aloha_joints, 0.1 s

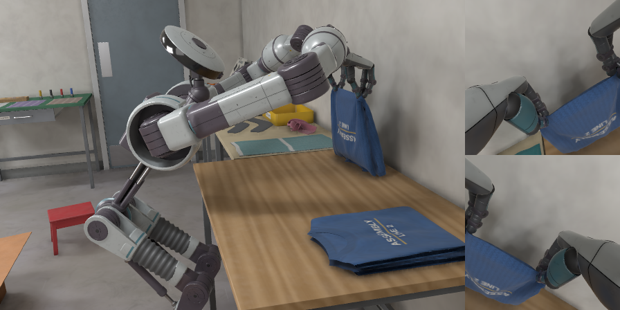R joints 148 15 -85 95 71 -77 65, 756 203 328, 14 6 -99, 93 34 15, 0, tips 22 45 154, 30 62 155, 9 61 155. L joints 145 73 -77 120 -112 94 -119, 683 395 327, 14 5 -99, -93 -34 -15, 0, tips 22 -47 153, 30 -64 155, 7 -62 153. Torso joints 271. Base. Camera 540 -1544 608, -16 95 -28, 99 15 -5
[2.527, 1.271, -1.336, 2.088, -1.949, 1.648, -2.071, 0.00, 0.022, -0.047, 0.153, 0.030, -0.064, 0.155, 0.007, -0.062, 0.153, 2.577, 0.254, -1.475, 1.661, 1.232, -1.347, 1.135, 0.00, 0.022, 0.045, 0.154, 0.030, 0.062, 0.155, 0.009, 0.061, 0.155, 0.271, 0.000, 0.000, 0.000]

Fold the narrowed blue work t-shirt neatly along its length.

[2.535, 1.294, -1.327, 2.149, -1.925, 1.674, -2.039, 0.00, 0.026, -0.082, 0.137, 0.028, -0.040, 0.143, 0.007, -0.054, 0.148, 2.582, 0.281, -1.468, 1.736, 1.238, -1.372, 1.178, 0.00, 0.026, 0.085, 0.136, 0.028, 0.036, 0.142, 0.007, 0.050, 0.148, 0.272, 0.000, 0.000, 0.000]
